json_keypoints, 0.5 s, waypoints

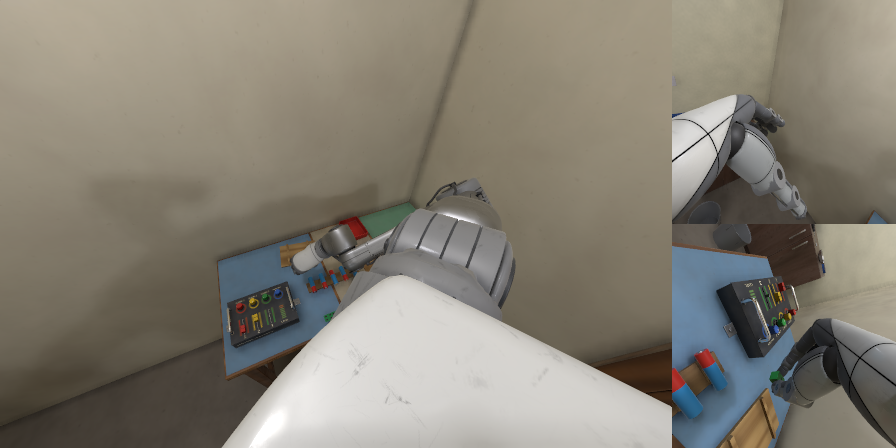R 439 -369 113, 50 -21 -84, 38 93 0, 0, tips 17 39 134, 18 62 135, 7 48 68, -11 46 61. L 280 417 756, 50 -55 -67, -80 -60 -11, 104, tips 9 10 133, 25 -112 135, 7 -113 135, -11 -113 131. Base. Head -58 47. Camera 94 -67 822, 36 -57 -74, -84 -54 0
{"right": {"points": [378.6, -344.3, 213.9, 434.9, -378.3, 113.0, 442.4, -359.8, 112.9], "thumb": [16.7, 39.1, 133.7], "index": [18.2, 62.3, 135.1], "middle": [6.8, 48.2, 68.3], "ring": [-10.7, 45.7, 60.6]}, "left": {"points": [220.2, 482.7, 836.5, 231.0, 380.1, 749.4, 329.5, 453.7, 762.8], "thumb": [8.8, 9.9, 133.1], "index": [24.9, -112.5, 134.8], "middle": [6.5, -112.5, 135.3], "ring": [-11.3, -113.1, 131.3]}, "base": [0.0, 0.0, 0.000], "head": [-1.004, 0.828]}

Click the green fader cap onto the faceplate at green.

{"right": {"points": [377.4, -214.4, 207.8, 428.4, -256.2, 107.1, 438.5, -239.0, 107.0], "thumb": [19.8, 58.4, 126.6], "index": [21.3, 42.6, 127.2], "middle": [6.8, 48.2, 68.1], "ring": [-10.7, 45.7, 60.5]}, "left": {"points": [220.4, 483.4, 836.1, 231.3, 380.7, 749.2, 329.8, 454.3, 762.6]}, "base": [-0.1, 0.0, 0.000]}
